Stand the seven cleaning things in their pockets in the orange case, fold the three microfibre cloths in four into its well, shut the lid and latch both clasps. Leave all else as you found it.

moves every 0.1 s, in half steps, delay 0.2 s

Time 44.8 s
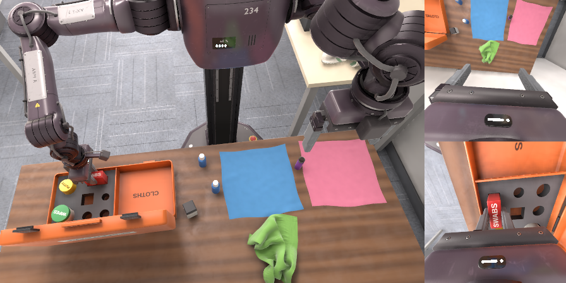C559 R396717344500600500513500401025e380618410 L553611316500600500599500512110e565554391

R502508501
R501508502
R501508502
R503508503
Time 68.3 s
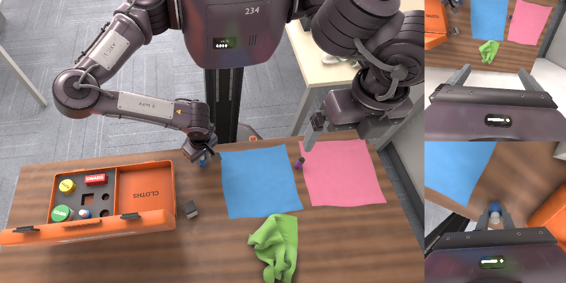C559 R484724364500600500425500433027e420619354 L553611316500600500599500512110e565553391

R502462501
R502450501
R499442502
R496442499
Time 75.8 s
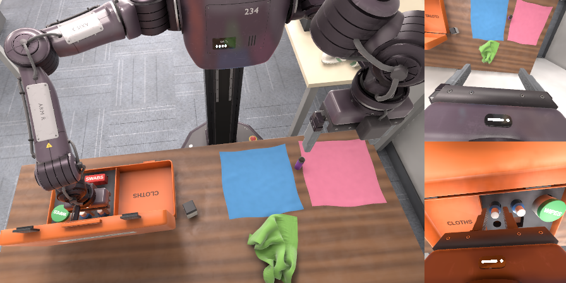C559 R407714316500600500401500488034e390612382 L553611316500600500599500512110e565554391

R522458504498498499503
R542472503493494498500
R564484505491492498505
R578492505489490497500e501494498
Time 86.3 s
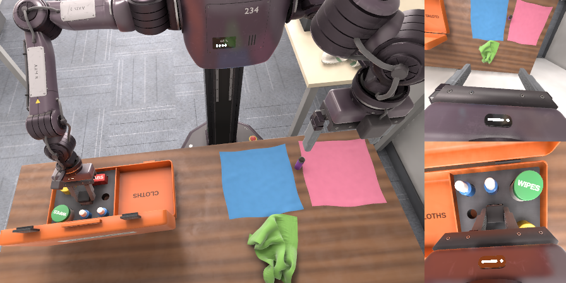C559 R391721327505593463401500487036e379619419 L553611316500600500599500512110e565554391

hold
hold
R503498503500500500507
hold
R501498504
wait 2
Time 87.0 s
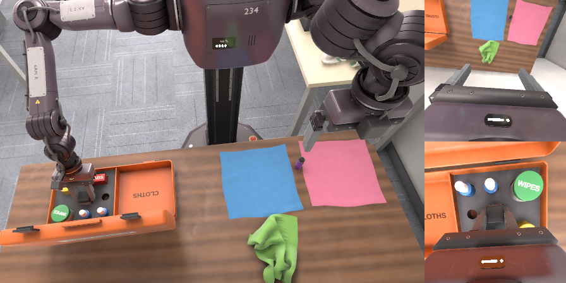C559 R391721327505593463401500487036e379619419 L553611316500600500599500512110e565554391

hold
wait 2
R502488501
R502478501
R501466502
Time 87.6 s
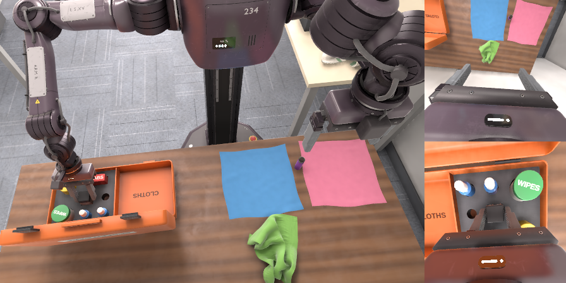C559 R391720328505593463401500487043e379619419 L553611316500600500599500512110e565554391

R501454504
R501448504
R502446501
R511450501
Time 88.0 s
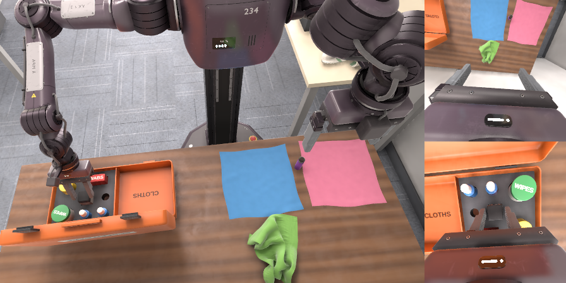C559 R391712328505593463401500487043e379619424 L553611316500600500599500512110e565554391

R524458506502498501500
R546472510504494501500
R568486512504492501500
R581494515503490503500
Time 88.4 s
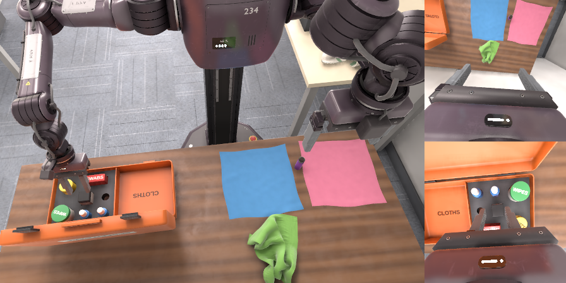C559 R394702328505593464401500486043e379619425 L553611316500600500599500512110e565554391

R588498517503488503500
R590498517505488503500
R590498517505488503500
R590500519505488503500
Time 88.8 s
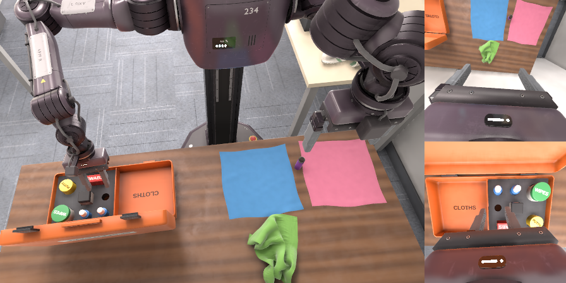C559 R412702332506594467403498478043e379618419 L553611316500600500599500512110e565554391

R590500519505488503500
R590498517505488503500
R590498517505488503500
R590498519505488503500e523484417 Le494504493
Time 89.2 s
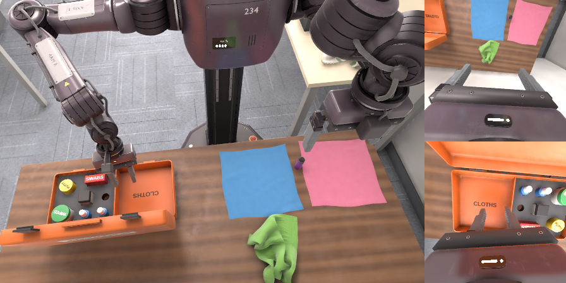C559 R432702335506596471405497469043e380616406 L553611316500600500599500512110e565554391

R590498517504488501500e529478411
R587496515505488503500
R588500519507488502500
R590500519505490503500
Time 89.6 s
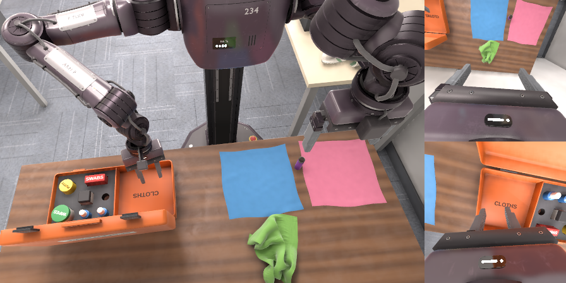C559 R452702338507597475408496460043e387612387 L553611316500600500599500512110e565554391

R590498519505490503500
R590498519505488503500
R590498517504488501500e581488424
R588498517504488501500
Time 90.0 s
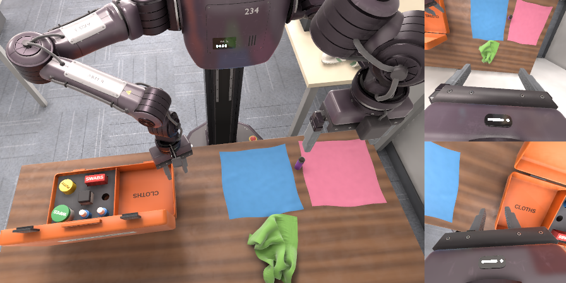C559 R472702342506598480412496452043e401611367 L553611315500600500599500512110e565554391

R590498517505488503500
R590498519505488503500
R588498519505488503500
R588498517505488503500
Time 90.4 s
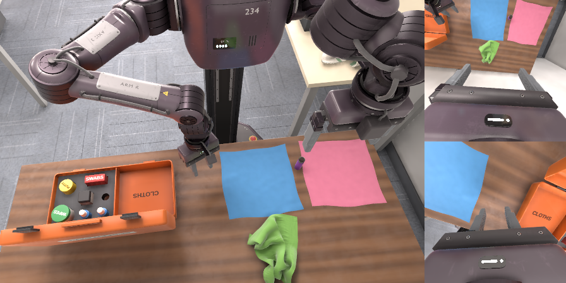C559 R491702345506599484417496444043e421609354 L553611316500600500599500512110e565554391

R588498517505488503500e591500471
R588500519504488501500e592494479
R590500519504488501500e598478487
R588498517505488503500e596478494
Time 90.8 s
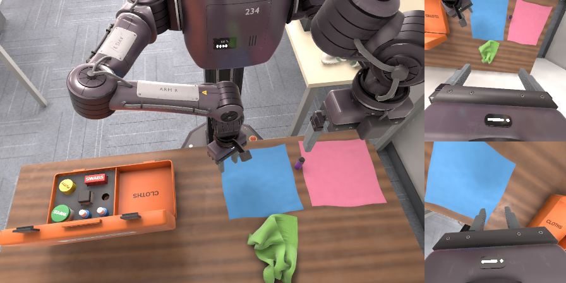C559 R511702349505599489423497437043e442609347 L553611315500600500599500512110e565553391

R585496516503488503500
R586498518505490503500
R588500517504490501500
R585500516504488501500
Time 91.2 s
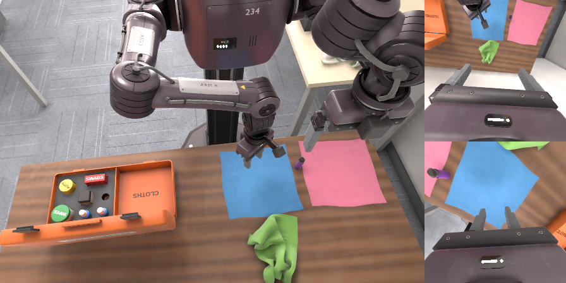C559 R531702353503600492429497430043e464607347 L553611316500600500599500512110e565554392

R586498518505488503500
R586498518505488503500e587498530
R584498518502488501500
R570500514502490501500
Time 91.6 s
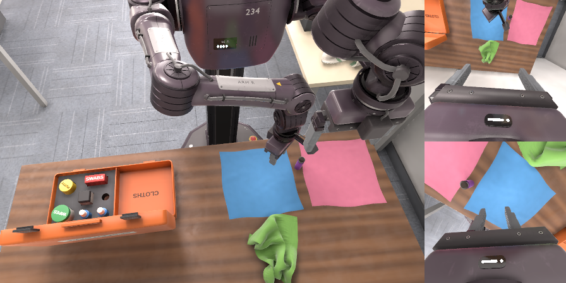C559 R551702356501600497435499424043e483608352 L553611315500600500599500512110e565554392

R538502508
hold
hold
hold
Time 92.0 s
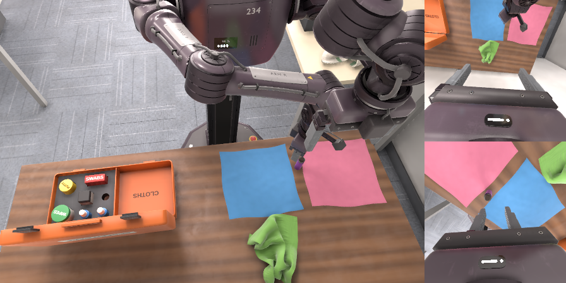C559 R564702359500600499440499420043e493609357 L554611316500600500599500512110e565554391

hold
hold
hold
hold
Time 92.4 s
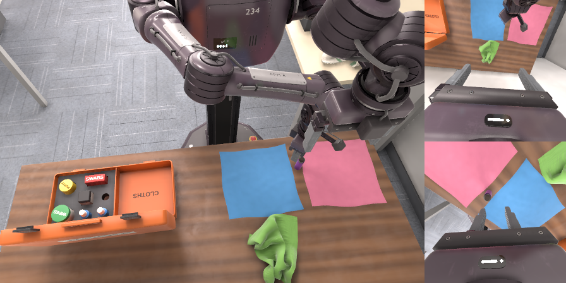C559 R563702358501600499440500420043e493609357 L553611316500600500599500512110e565554391

R494500502
hold
hold
hold
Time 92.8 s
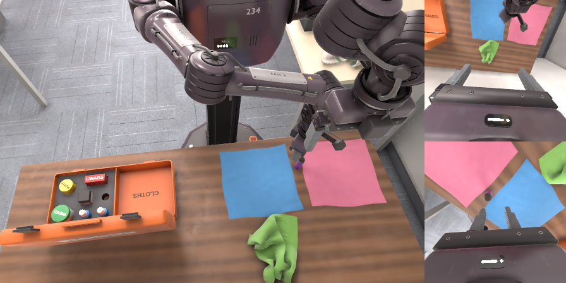C559 R563702358501600499440500420043e493609357 L554611316500600500599500512110e565554391

hold
R503504503496496493500
R509512504492492488500
R511518503489490482500
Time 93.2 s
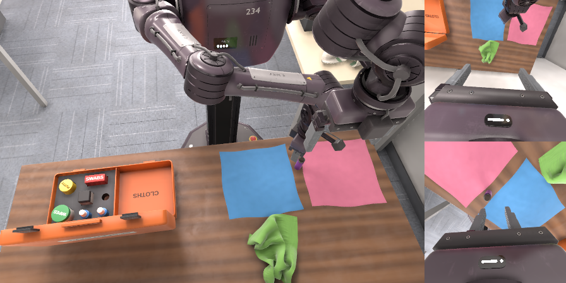C559 R563703358503600498440500420043e492610356 L554611316500600500599500512110e565554391

R516520504485488477500
R518518505485488477500
R516518504485488477500
R514516505488490480500
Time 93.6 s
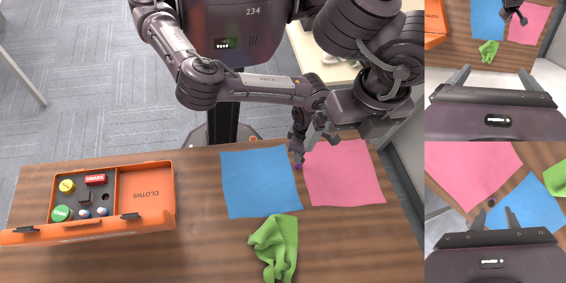C559 R567707359518598489448500415043e487612354 L553611316500600500599500512110e565554391

R512510505492492486500
R505504503495496491500
hold
hold
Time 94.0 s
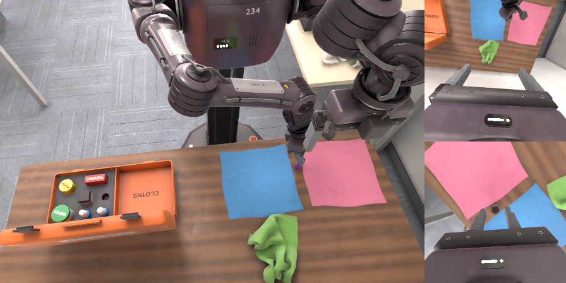C559 R570710359530594484453500412043e484614352 L554611316500600500599500512110e565554391

hold
R499506502
R499516502
R499526502
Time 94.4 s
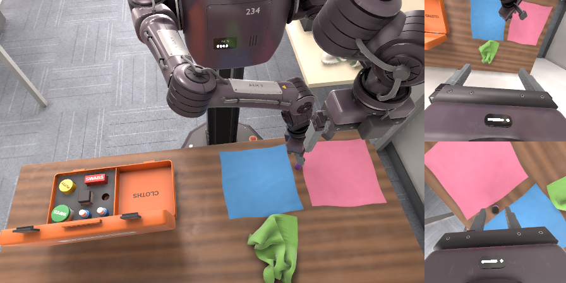C559 R570711359530594484453500412043e484614352 L554611316500600500599500512110e565554391

R499534502e507518504
R499538502
R498536501e501530502
R498526501e496534501
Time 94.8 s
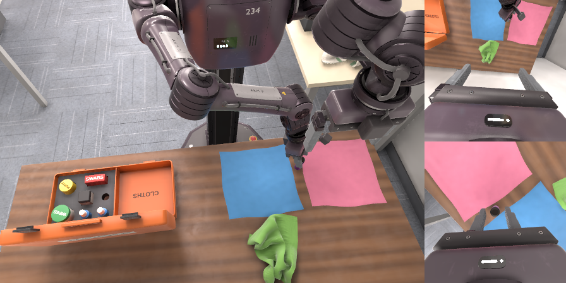C559 R570718360530594484453500412043e485618353 L554611316500600500599500512110e565554391

R497518503e496526501
Re498512501
hold
R499498502
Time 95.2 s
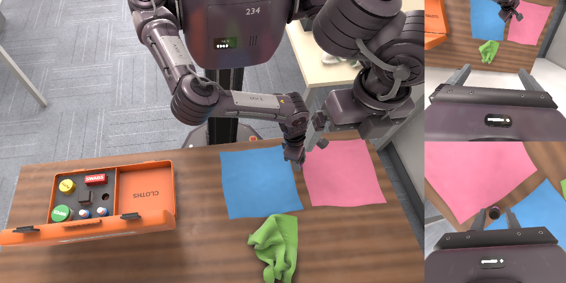C559 R570723360530594484453500412043e485624353 L554611316500600500599500512110e565554391

hold
R498498501500498500497
hold
hold
R499500502500502500497
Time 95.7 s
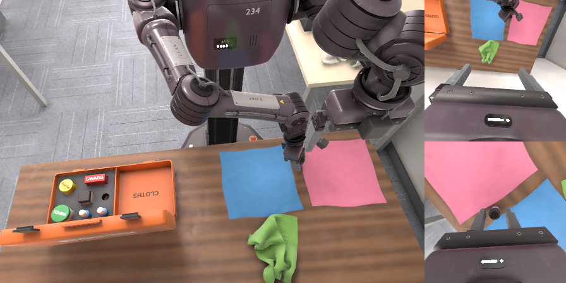C559 R570723360530594484454500411042e485623353 L554611316500600500599500512110e565554391

hold
R499498502500500500497
hold
R498498501498500501497
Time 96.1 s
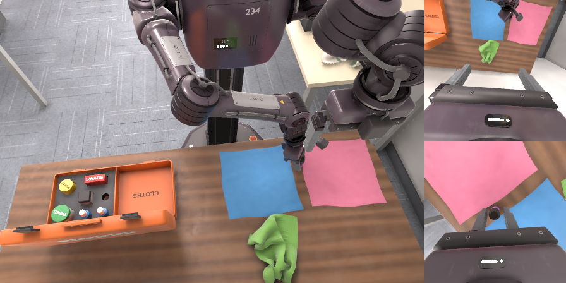C559 R570723360530594484453500412033e485624353 L554611316500600500599500512110e565554391

hold
R499498502500500500497
hold
R499498502500500500497
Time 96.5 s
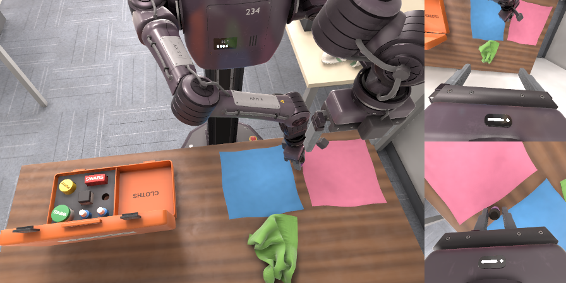C559 R570723359530594484453500412027e485624353 L554611316500600500599500512110e565554391

hold
R499498502499500498497
hold
R496500501500500500497
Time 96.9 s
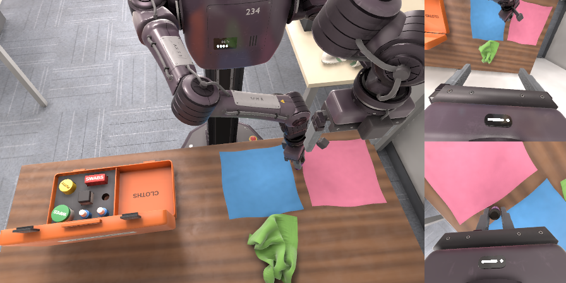C559 R570723360530594484453500412022e485624353 L554611316500600500599500512110e565554391

hold
hold
R499500502500500500497
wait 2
R499490502
R499478502
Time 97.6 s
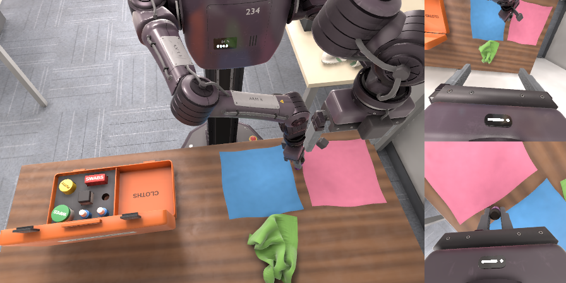C559 R570723360530594484453500412021e485624353 L554611316500600500599500512110e565554391

R498462501
R498450501
R498442501
R496440501
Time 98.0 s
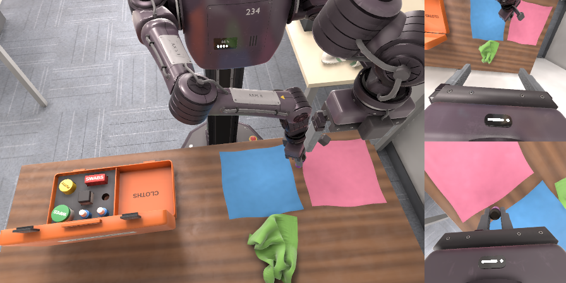C559 R570715360530594484453500412021e483620352 L554611316500600500599500512110e565554391

R483448498500502500500
R465460495500506500500e472470489
R444476493500510500500
R424490488500512500500
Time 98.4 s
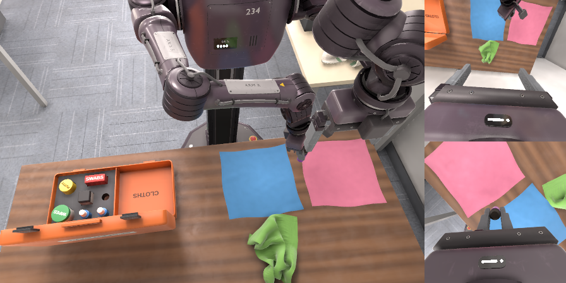C559 R566704359530594483451500413021e479613350 L554611316500600500599500512110e565554391

R415496484500514500500
R413498485500514500500
R411500487500514500500e423492492
R411500487500514500500e422490497
